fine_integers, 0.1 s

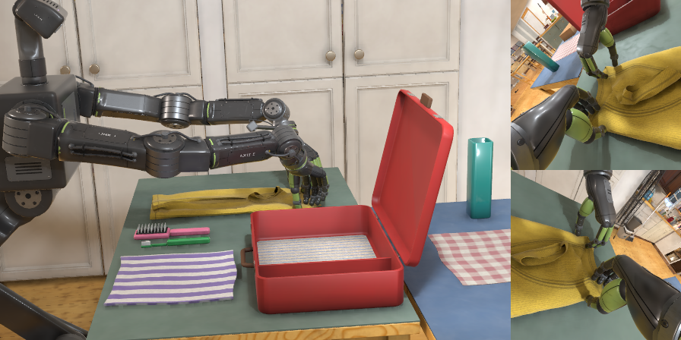R 681 -63 18, 0 6 -100, 58 82 5, 31, tips 15 24 125, 21 70 126, 4 70 126, -13 71 122, -28 72 109. L 683 74 19, 0 -6 -100, -57 82 -5, 31, tips 15 -24 125, 21 -70 125, 4 -70 125, -12 -71 121, -27 -72 109. Base. Camera 514 -2010 672, 2 96 -28, 100 -4 -5
68097,-6315,1789,-9438,-29706,-894,3076,1461,2403,12452,2118,6985,12555,404,6973,12568,-1259,7055,12167,-2782,7215,10943,68280,7398,1945,9411,-29782,881,3132,1509,-2357,12468,2106,-6964,12528,409,-7015,12517,-1247,-7068,12149,-2728,-7211,10895,0,0,0

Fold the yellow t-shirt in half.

68180,-6319,1648,-9438,-29708,-899,3095,1552,2402,12452,2113,6931,12560,406,6985,12579,-1262,7048,12170,-2775,7199,10942,68361,7381,1805,9413,-29780,884,3142,1535,-2310,12416,2105,-6957,12530,411,-7052,12564,-1250,-7062,12152,-2724,-7207,10898,-14,10,1
